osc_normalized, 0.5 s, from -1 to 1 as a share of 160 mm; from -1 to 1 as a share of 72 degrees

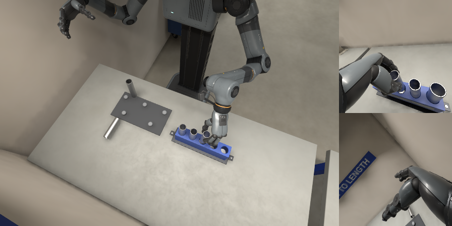R 499 -303 416, 52 84 -14, 85 -53 -5, 96, tips 17 -13 122, 29 106 123, 6 107 125, -18 107 121. L 613 318 164, 21 -26 -94, -78 -62 0, 24, tips 17 -26 123, 25 -65 125, 6 -67 125, -14 -43 57. Base. Camera 885 301 906, -37 -21 -91, -45 89 -2

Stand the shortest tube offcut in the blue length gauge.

[0.000, 0.000, 0.000, 0.000, 0.000, 0.000, -1.00, 0.000, 0.000, 0.000, 0.000, 0.000, 0.000, 0.000, 0.000, 0.000, 0.000, 0.000, 0.000, -0.003, -0.004, -0.123, 0.000, -0.013, 0.000, 0.81, 0.000, 0.000, 0.000, 0.000, 0.000, 0.000, 0.000, 0.000, 0.000, 0.000, 0.000, 0.000, 0.000, 0.000, 0.000]
